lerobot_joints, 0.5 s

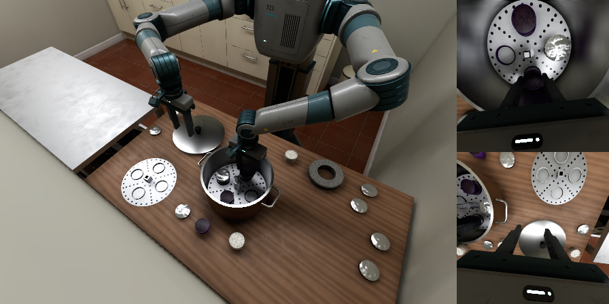R joints 87 26 -83 87 -94 95 -118, 666 -119 1004, 0 0 -100, -1 -100 0, 63. L joints 95 27 -118 95 93 -64 66, 622 140 873, 0 0 -100, 0 -100 0, 52. Torso joints 743. Base. Camera 1018 352 1586, -48 -36 -80, -56 83 -4
{"right_j1.pos": 86.6, "right_j2.pos": 25.8, "right_j3.pos": -83.5, "right_j4.pos": 87.3, "right_j5.pos": -93.6, "right_j6.pos": 94.9, "right_j7.pos": -118.5, "right_grip.pos": 49, "left_j1.pos": 95.2, "left_j2.pos": 26.6, "left_j3.pos": -117.9, "left_j4.pos": 94.9, "left_j5.pos": 92.8, "left_j6.pos": -64.2, "left_j7.pos": 66.3, "left_grip.pos": 40, "t1.pos": 743.3, "forward.pos": 0.0, "left.pos": 0.0, "turn_left.pos": 0.0}

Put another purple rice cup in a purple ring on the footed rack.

{"right_j1.pos": 86.6, "right_j2.pos": 25.8, "right_j3.pos": -83.5, "right_j4.pos": 87.2, "right_j5.pos": -93.6, "right_j6.pos": 94.9, "right_j7.pos": -118.5, "right_grip.pos": 49, "left_j1.pos": 93.9, "left_j2.pos": 26.4, "left_j3.pos": -118.1, "left_j4.pos": 94.2, "left_j5.pos": 91.8, "left_j6.pos": -63.5, "left_j7.pos": 66.3, "left_grip.pos": 49, "t1.pos": 743.3, "forward.pos": 0.1, "left.pos": -0.1, "turn_left.pos": 0.0}
